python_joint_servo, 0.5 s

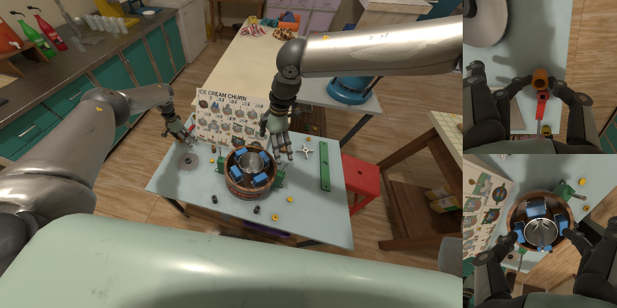R joints 113 18 -116 99 -69 22 -43, 518 -78 265, -5 0 -100, -85 -52 4, 75, tips 0 -47 145, 23 103 129, 0 45 147, -23 100 131. L joints 83 26 -127 39 -57 27 6, 652 389 45, -2 -3 -100, 27 96 -3, 21, tips 0 20 144, 23 -91 139, 0 -18 146, -23 -95 135. Torso joints 762. Base. Camera 127 12 736, 55 8 -83, 14 -99 0
right.servo_j([1.979, 0.317, -2.023, 1.720, -1.211, 0.378, -0.747])
right.gripper.move(0.075)
right.move_thumb(0.000, -0.047, 0.145)
right.move_index(0.023, 0.103, 0.129)
right.move_middle(0.000, 0.045, 0.147)
right.move_ring(-0.023, 0.100, 0.131)
left.servo_j([1.441, 0.461, -2.212, 0.680, -1.000, 0.471, 0.113])
left.gripper.move(0.021)
left.move_thumb(0.000, 0.020, 0.144)
left.move_index(0.023, -0.091, 0.139)
left.move_middle(0.000, -0.018, 0.146)
left.move_ring(-0.023, -0.095, 0.135)
torso.move(0.762)
base.move(0.000, 0.000, 0.000)

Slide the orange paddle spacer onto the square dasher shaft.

right.servo_j([1.891, 0.482, -2.082, 1.549, -1.179, 0.363, -0.700])
right.gripper.move(0.076)
right.move_thumb(0.000, -0.048, 0.145)
right.move_middle(0.000, 0.046, 0.147)
right.move_ring(-0.023, 0.102, 0.129)
left.servo_j([1.625, 0.603, -2.092, 1.047, -1.156, 0.310, 0.242])
left.gripper.move(0.006)
left.move_thumb(0.000, -0.001, 0.136)
left.move_index(0.023, -0.083, 0.143)
left.move_middle(0.000, 0.016, 0.128)
left.move_ring(-0.023, -0.081, 0.143)
